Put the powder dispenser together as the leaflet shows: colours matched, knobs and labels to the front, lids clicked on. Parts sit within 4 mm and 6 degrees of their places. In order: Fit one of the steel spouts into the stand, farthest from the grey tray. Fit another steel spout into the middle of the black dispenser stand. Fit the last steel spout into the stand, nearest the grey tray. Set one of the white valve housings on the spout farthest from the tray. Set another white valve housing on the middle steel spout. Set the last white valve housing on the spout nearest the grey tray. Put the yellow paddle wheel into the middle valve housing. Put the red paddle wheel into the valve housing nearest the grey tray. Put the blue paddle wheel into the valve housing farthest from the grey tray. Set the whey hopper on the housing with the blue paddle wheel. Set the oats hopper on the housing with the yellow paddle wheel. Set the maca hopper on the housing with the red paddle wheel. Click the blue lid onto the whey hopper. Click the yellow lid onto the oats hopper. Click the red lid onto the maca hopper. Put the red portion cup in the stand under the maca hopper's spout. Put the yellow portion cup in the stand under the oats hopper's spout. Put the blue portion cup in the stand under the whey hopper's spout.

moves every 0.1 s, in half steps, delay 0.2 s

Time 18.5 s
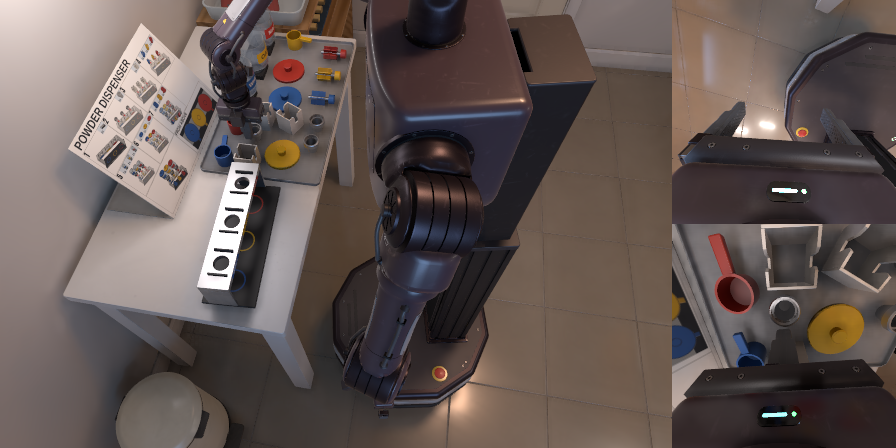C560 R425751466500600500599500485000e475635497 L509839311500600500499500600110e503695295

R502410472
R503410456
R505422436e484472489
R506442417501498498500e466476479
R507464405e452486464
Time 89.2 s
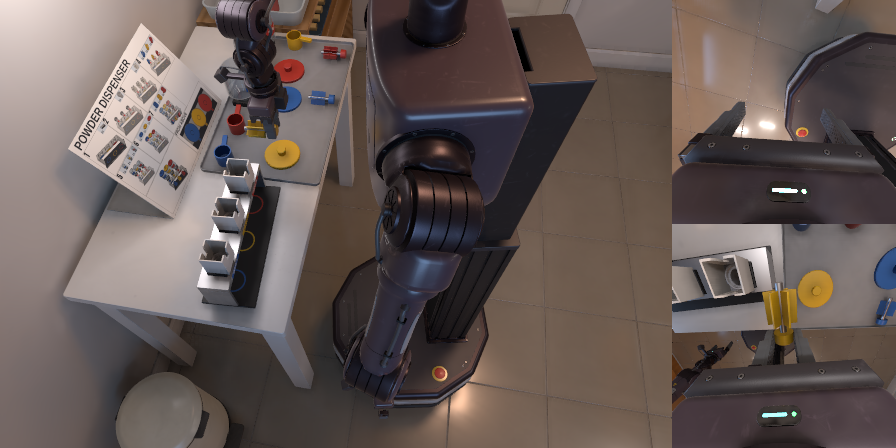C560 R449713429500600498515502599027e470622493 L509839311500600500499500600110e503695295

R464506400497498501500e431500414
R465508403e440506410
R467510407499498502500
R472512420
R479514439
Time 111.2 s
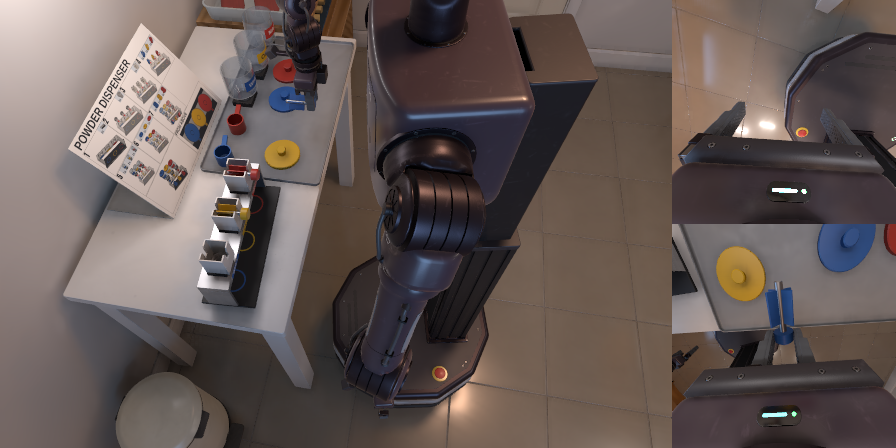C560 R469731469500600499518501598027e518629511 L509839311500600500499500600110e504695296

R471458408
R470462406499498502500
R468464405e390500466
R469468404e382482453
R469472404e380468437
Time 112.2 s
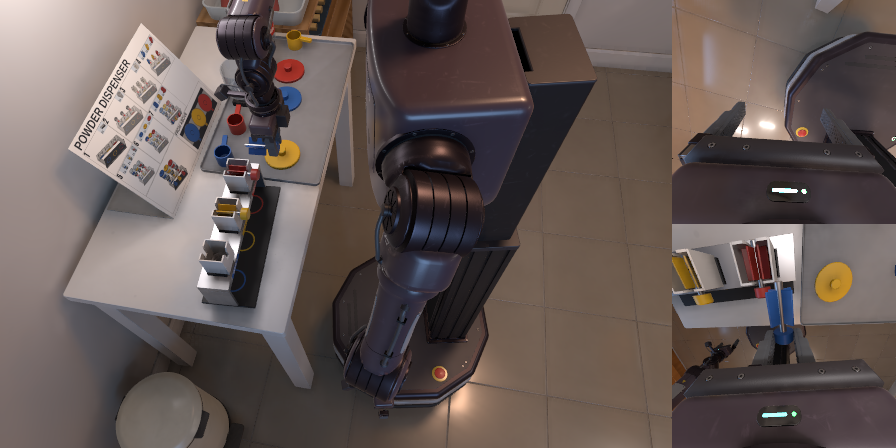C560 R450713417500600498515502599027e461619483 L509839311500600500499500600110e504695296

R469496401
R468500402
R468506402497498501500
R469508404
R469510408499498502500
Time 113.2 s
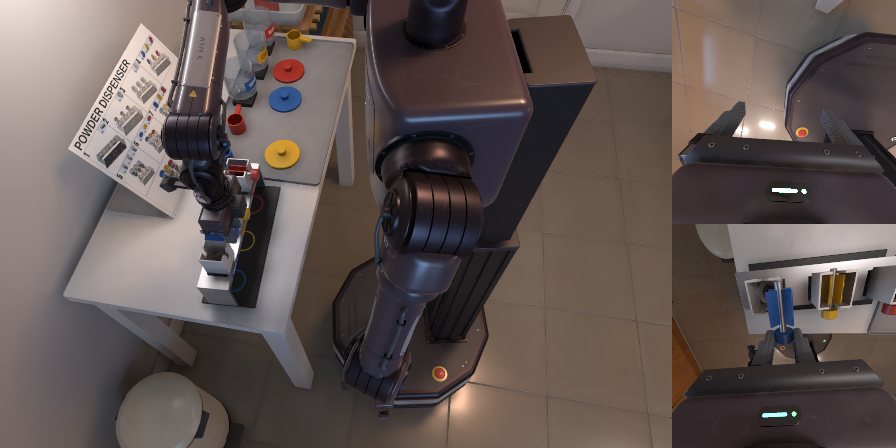C560 R433716365500600497513503599027e444621434 L509839311500600500499500600110e504695295

R499506497
R502500501499500502500
hold
hold
hold
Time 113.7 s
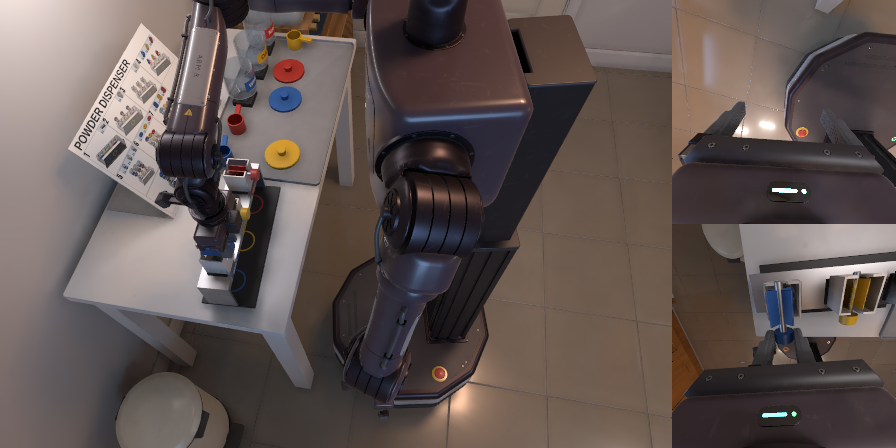C560 R431718362500600496512504599027e444622432 L509839311500600500499500600110e504695295

hold
R503498507
hold
hold
hold
R502506501
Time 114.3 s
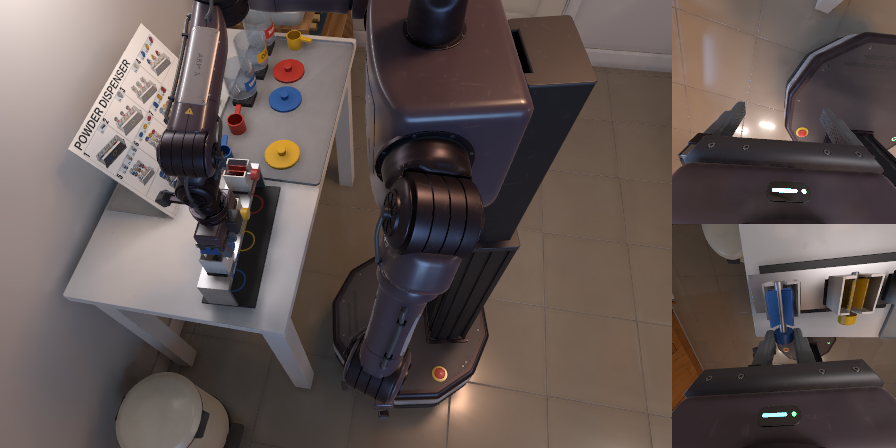C560 R431718362499600496512504599027e444622433 L509839311500600500499500600110e504695295

R501514503
R502520504502502501500
R502522501
R502524501
R503526502
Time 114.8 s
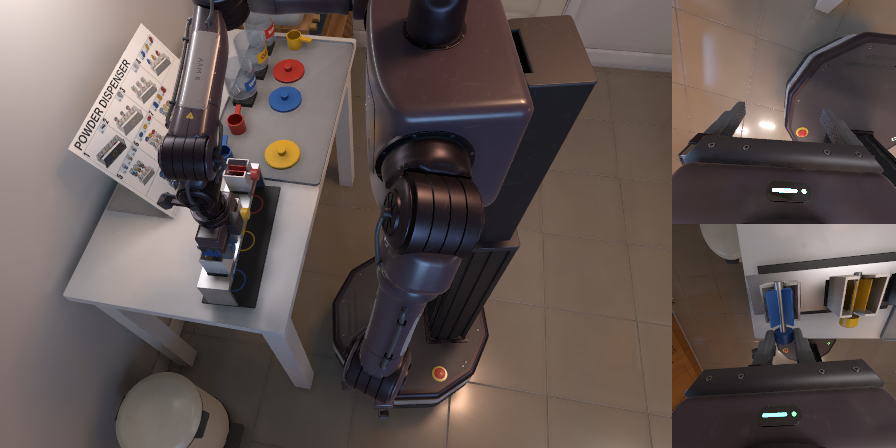C560 R431722362499600497513503599027e444625431 L509839311500600500499500600110e504695295

R503526502
R501524503
R501520503
R503514502
R503506502
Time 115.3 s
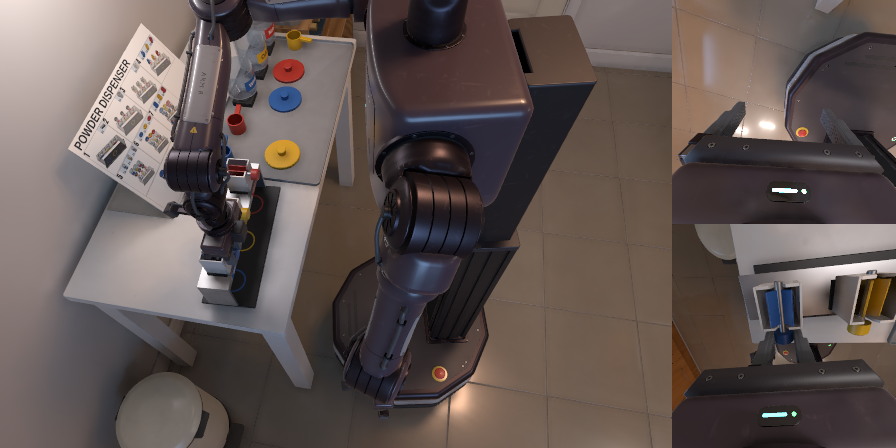C560 R431729362499600497513503599027e444629430 L509839311500600500499500600110e504695295

hold
hold
R502500504500500500518
hold
hold
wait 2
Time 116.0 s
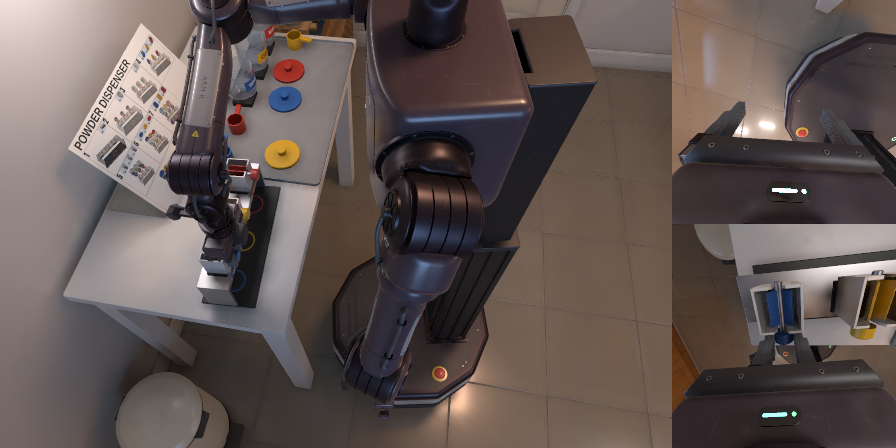C560 R431731363499600497513503599027e444629430 L509839311500600500499500600110e504695295

R502500501
hold
hold
R502492501
R502484501
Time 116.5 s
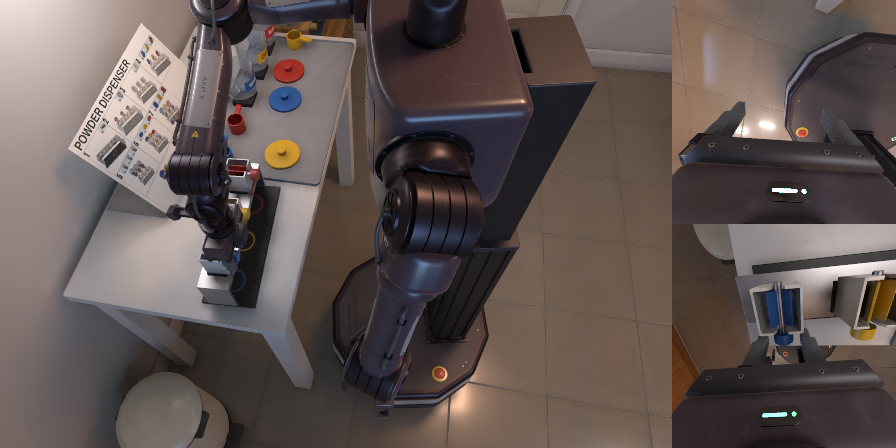C560 R431731363499600497513503599045e444630430 L509839311500600500499500600110e504695295

R503470507500502500500
R501454516500508500500
R497446537500516500540
R495446564500524500540
R493456588500528500540e507460578
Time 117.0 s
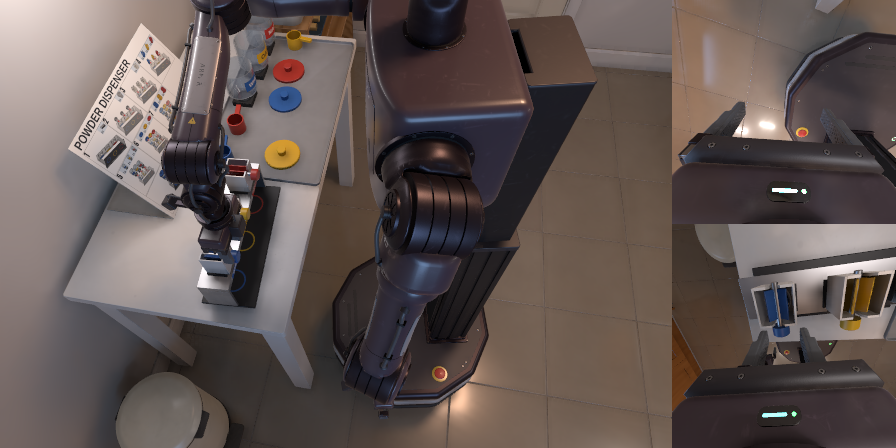C560 R431721366499600497520503598045e444625436 L509839311500600500499500600110e504695295

R491470601501530498540e514454582
R491480605501532498540e520470587
R491488608501532498531
R492492606501532498500
R491494608500532500500
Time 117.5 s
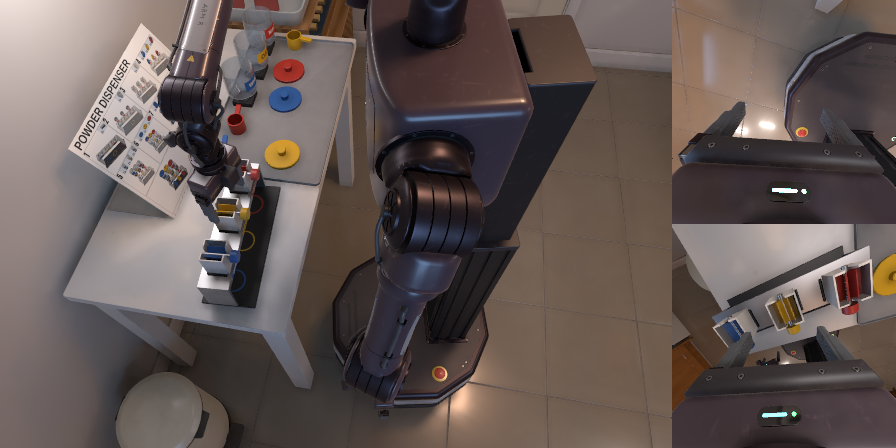C560 R428714393499600498547503588108e449616460 L509839311500600500499500600110e503695295

R491498608500532500500
R491500608501532498500e543500571
R490502607501532498500e545500562
R491504605500532500500e549504560
R491506605500532500500
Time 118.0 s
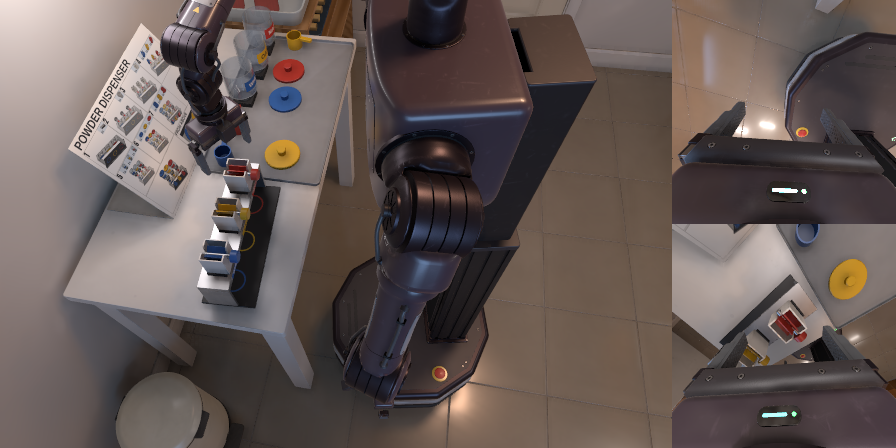C560 R425713424499600498573502569110e461617483 L509839311500600500499500600110e504695295

R491508605503532499500
R491510605503532499500
R491512605501532498500
R491514605500532500500
R492516604500532500500
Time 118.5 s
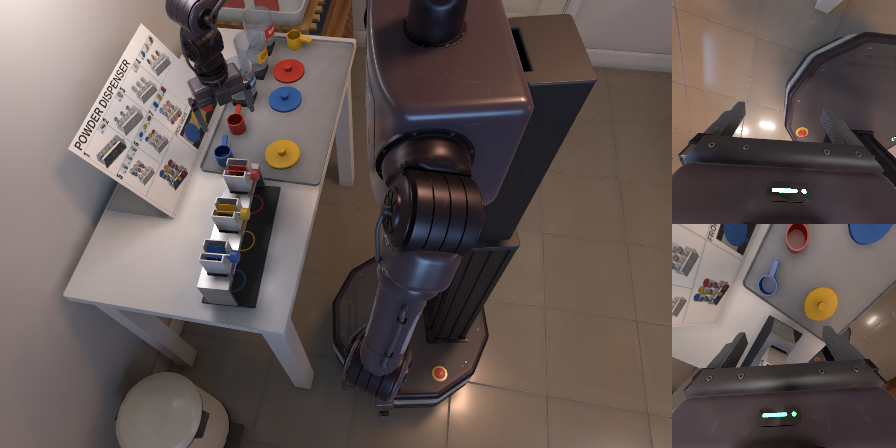C560 R422716453499600499590501543110e476620497 L509839311500600500499500600110e504695296

R492516604501532498500
R490518602503532499500
R491520601502532501500
R491522601500532500500
R491522601500532500500
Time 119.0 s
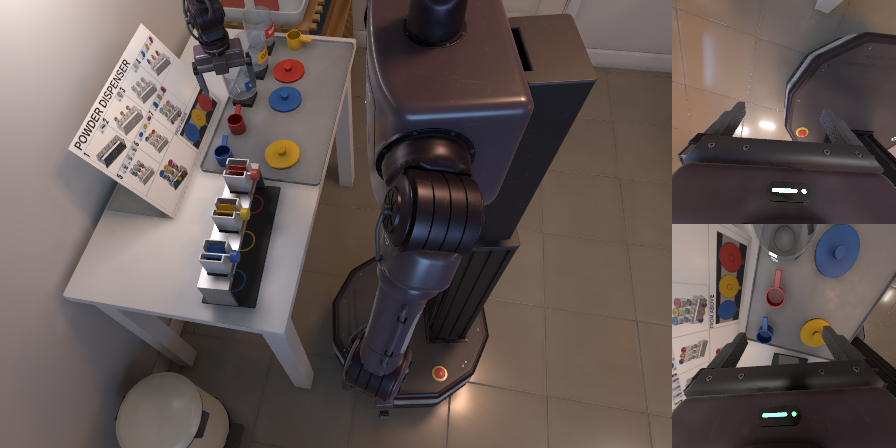C560 R419722483500600499599500513110e484624503 L509839311500600500499500600110e504695296

R492522596502530501500e493504495
R493518588502526501500
R493512570500522500500
R497510551501518498500
R497506532503510499500
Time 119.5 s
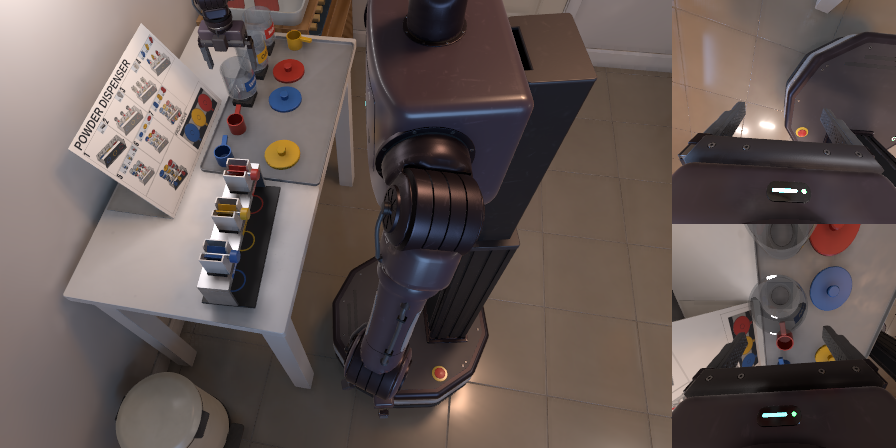C560 R416728508500600499599500486110e483626502 L509839311500600500499500600110e504695296

R500502514502504501500
R504498505
hold
hold
hold
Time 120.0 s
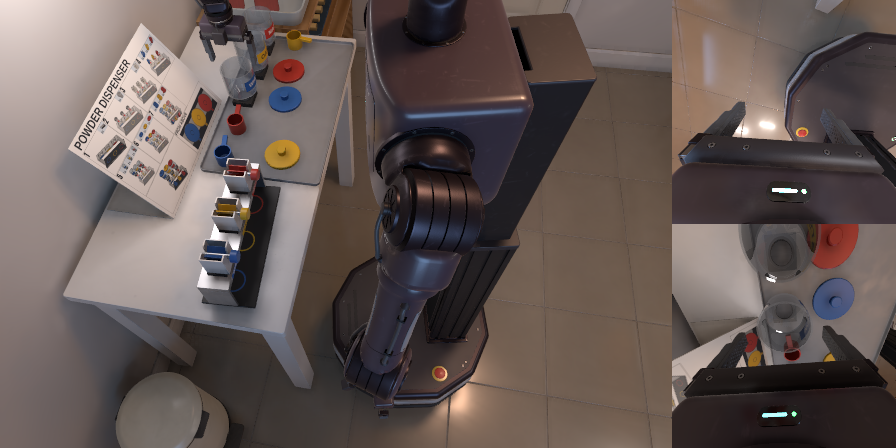C560 R416729513500600499598500481110e482627501 L509839311500600500499500600110e504695296

hold
hold
R502498494
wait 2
R502498497
hold
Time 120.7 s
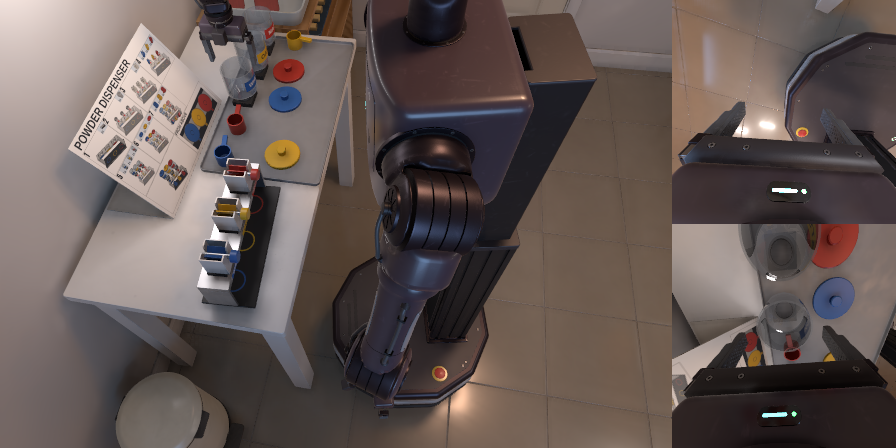C560 R416729513500600500598500481110e482627501 L509839311500600500499500600110e504695296

hold
R502502497500502500500
R502510497
R502522497
R503532499502500501500
R503540499
R502540497
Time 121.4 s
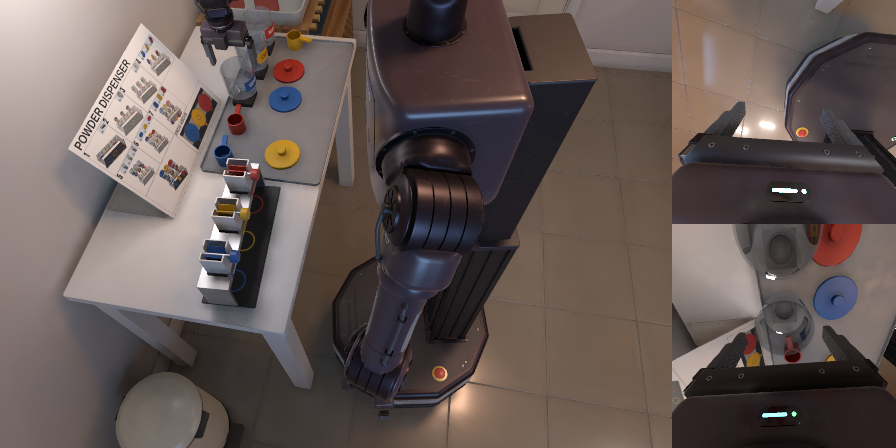C560 R416734513500600500598500480110e480629501 L509839311500600500499500600110e504695296

R502530497
R501518498
hold
hold
R504498498500500500460
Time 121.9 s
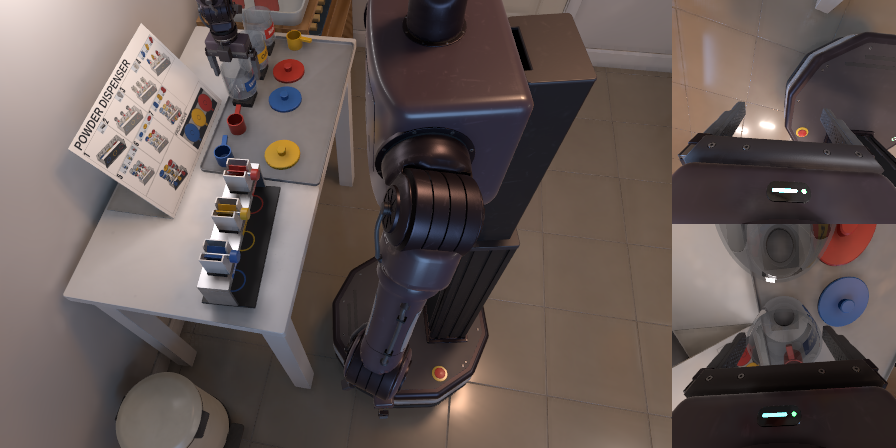C560 R416742512500600500598500480110e478633499 L509839311500600500499500600110e504695296

R503498499500500500460
R503498499500500500460
R502498497500500500460
R502498497500500500460
R501498498500500500490
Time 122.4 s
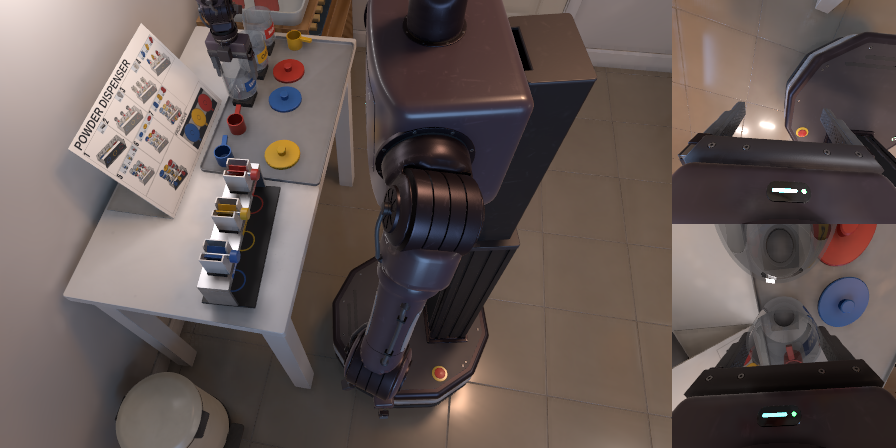C560 R416742512500600500598500480092e478633499 L509839311500600500499500600110e504695296

R501496498500500500490
R504490498500500500490
R504480498
R502462494
R501444488
R503428475
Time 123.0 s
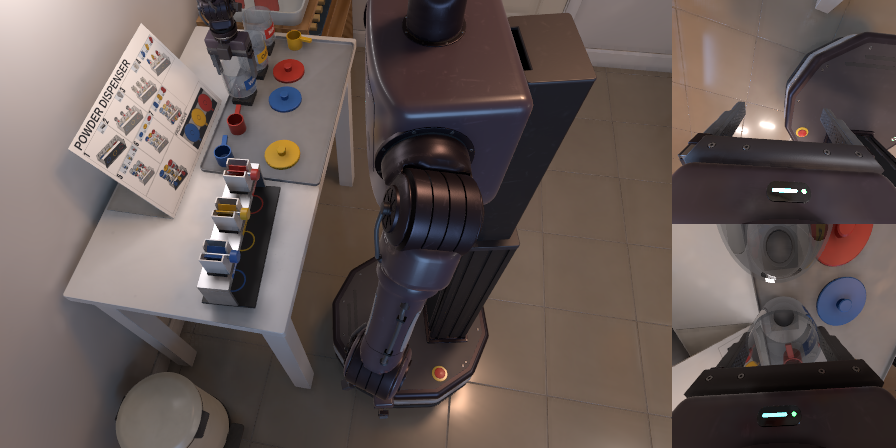C560 R416738512500600500598500480092e480631500 L509839311500600500499500600110e504695296

R503418456e519466511
R505418440500498500500e518468510
R505422426e513476506
R504430416e504478501
R504438413
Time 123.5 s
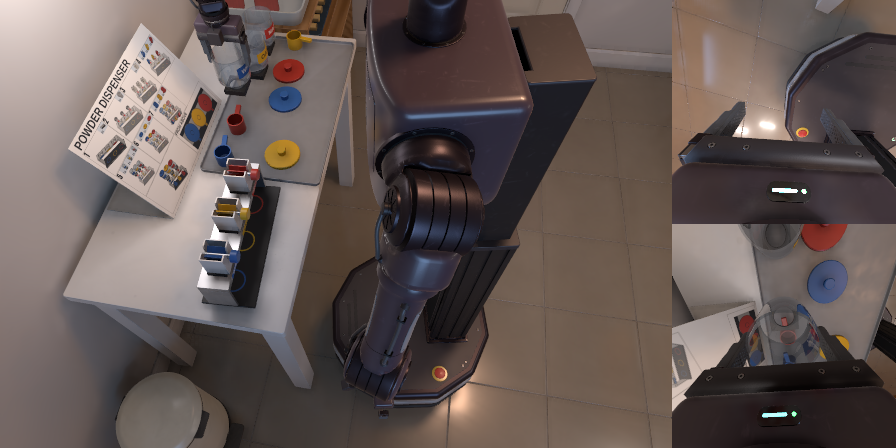C560 R416717499500600500598500481092e486623503 L509839311500600500499500600110e504695296

R505444409500498500500
R504448403e479470485
R505454401e470456477
R505456401498498499500e468462476
R506460400e464460468
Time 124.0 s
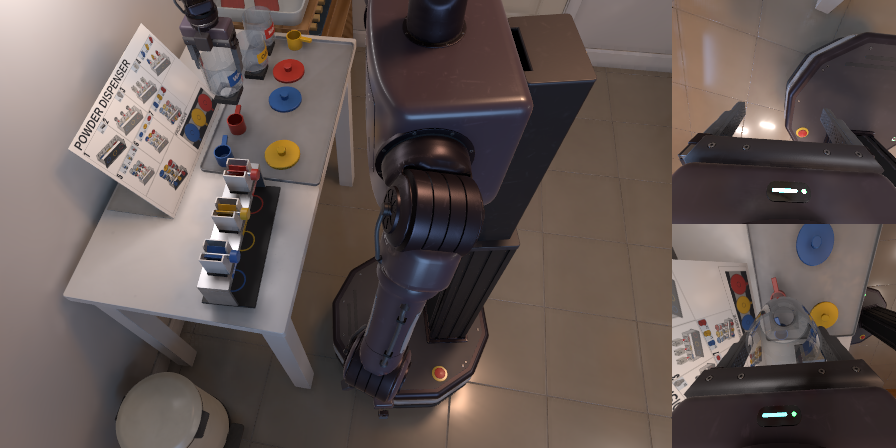C560 R417702474499600500598501482092e483615501 L509839311500600500499500600110e504695296

R505464397e460460463
R505468397500498500500e458464459
R505472397e456462451
R505476397e456468448
R506478395e455470442
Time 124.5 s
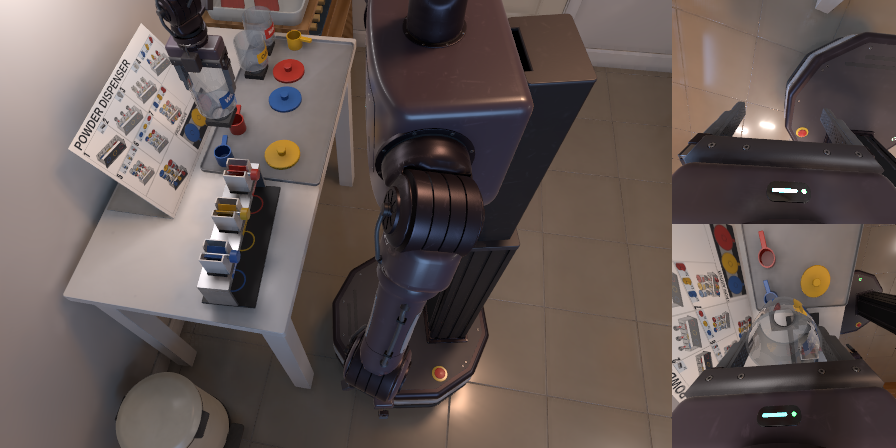C560 R417693445500600500599500483092e472605491 L509839311500600500499500600110e504695296

R505484394500498500500e456466433
R504488396e457474429
R505492394e457488429
R505498394e458496427
R506502395497498501500e460502424
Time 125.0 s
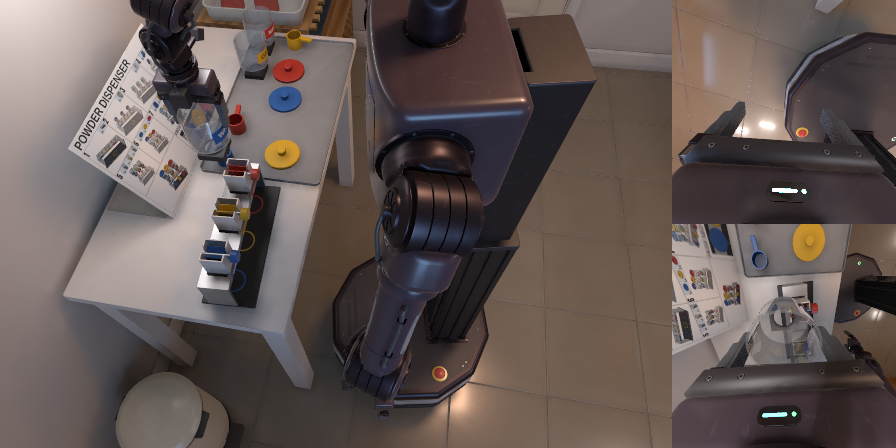C560 R418689416500600501599500484092e460598472 L509839311500600500499500600110e504695295

R505504397e463506419
R505508397500498500500e467510414
R505512397500498500500e471512408
R504514399e477514409
R505514404499498502500e485514412
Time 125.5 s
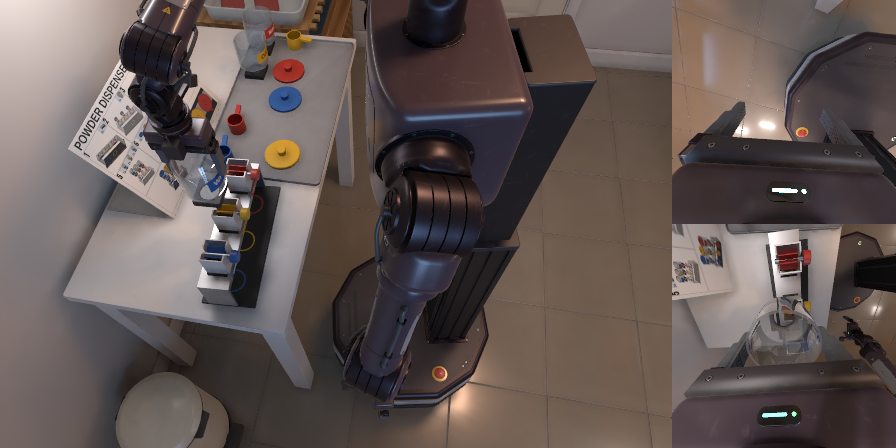C560 R419692386501600500599499485092e451599449 L509839311500600500499500600110e504695295

R505512419
R504508435
R503504456
R504502476
R504500491
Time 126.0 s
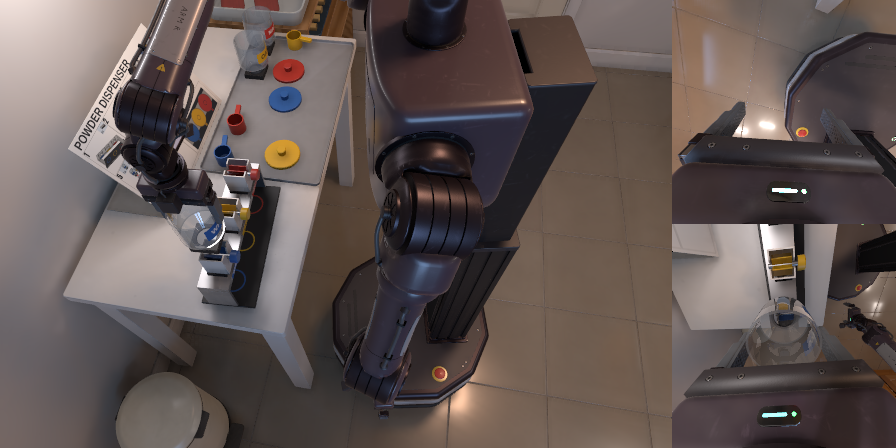C560 R420695365500600500599500486092e448603430 L509839311500600500499500600110e504695295

hold
R502498501
hold
hold
hold
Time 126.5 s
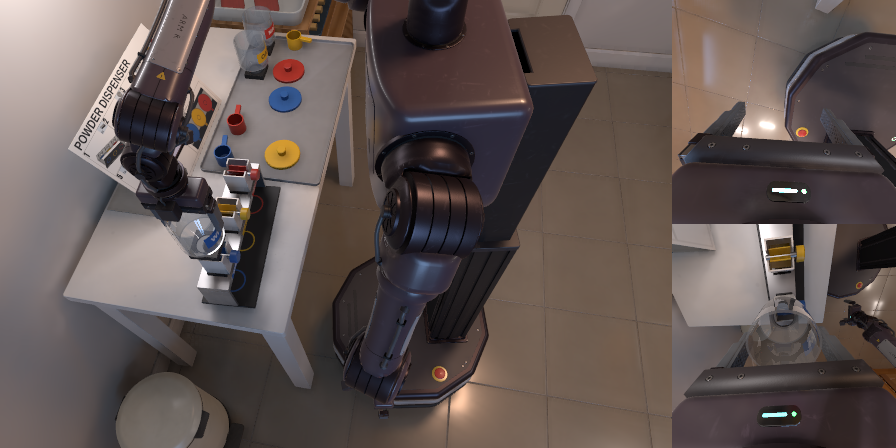C560 R420695363500600500599500486092e448603428 L509839311500600500499500600110e504695295

R504498505
R504498508
R503498507
hold
hold
hold
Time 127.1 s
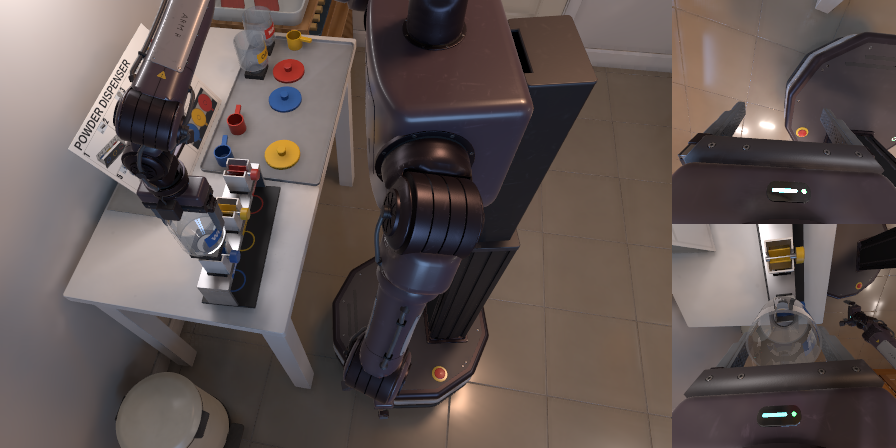C560 R420695364500600500599500486092e448603429 L509839311500600500499500600110e504695295

R503506502500498500500
R506514502
R506518502
R505518503
R503518502
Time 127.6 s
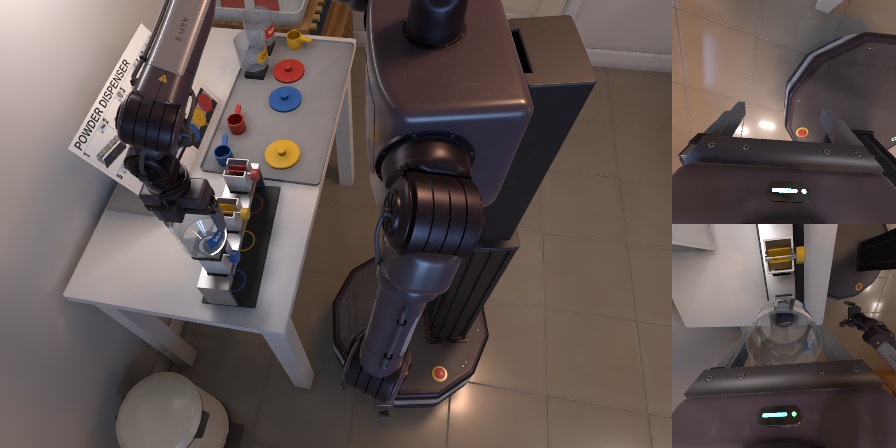C560 R420698364500600500599500487092e448605429 L509839311500600500499500600110e504695295

R503518502
R503516502
R502512501
hold
hold
